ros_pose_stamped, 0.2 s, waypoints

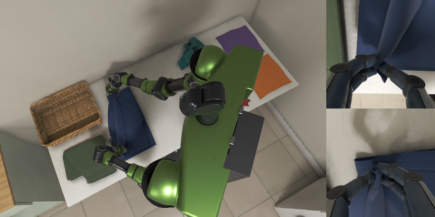R 677 -244 48, 13 0 -99, -68 -72 -9, 0, tips 0 -14 143, 12 2 146, -12 3 145. L 446 120 64, -1 -6 -100, -66 -75 5, 0, tips 0 3 144, 12 -12 146, -12 -11 146. Base. Camera 51 256 1560, 16 -32 -93, -93 -37 -3
right_pose: {position: {x: 0.6774, y: -0.2441, z: 0.0483}, orientation: {x: -0.926, y: 0.371, z: -0.060, w: 0.026}}
right_gripper: {position: 0.0000}
right_thumb: {thumb_x: 0.0000, thumb_y: -0.0139, thumb_z: 0.1434}
right_index: {index_x: 0.0115, index_y: 0.0022, index_z: 0.1457}
right_middle: {middle_x: -0.0115, middle_y: 0.0027, middle_z: 0.1453}
left_pose: {position: {x: 0.4456, y: 0.1200, z: 0.0641}, orientation: {x: 0.934, y: -0.355, z: 0.004, w: 0.030}}
left_gripper: {position: 0.0000}
left_thumb: {thumb_x: 0.0000, thumb_y: 0.0027, thumb_z: 0.1442}
left_index: {index_x: 0.0115, index_y: -0.0121, index_z: 0.1459}
left_middle: {middle_x: -0.0115, middle_y: -0.0110, middle_z: 0.1458}
base: {forward: 0.0000, left: 0.0000, turn_left: 0.000}

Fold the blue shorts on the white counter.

right_pose: {position: {x: 0.6790, y: -0.2424, z: 0.0349}, orientation: {x: -0.925, y: 0.373, z: -0.066, w: 0.016}}
right_thumb: {thumb_x: 0.0000, thumb_y: 0.0135, thumb_z: 0.1278}
right_index: {index_x: 0.0115, index_y: -0.0199, index_z: 0.1326}
right_middle: {middle_x: -0.0115, middle_y: -0.0191, middle_z: 0.1321}
left_pose: {position: {x: 0.4476, y: 0.1229, z: 0.0414}, orientation: {x: 0.935, y: -0.356, z: 0.000, w: 0.009}}
left_thumb: {thumb_x: 0.0000, thumb_y: -0.0259, thumb_z: 0.1237}
left_index: {index_x: 0.0115, index_y: 0.0119, index_z: 0.1337}
left_middle: {middle_x: -0.0115, middle_y: 0.0128, middle_z: 0.1337}
base: {forward: -0.0001, left: 0.0000, turn_left: 0.000}
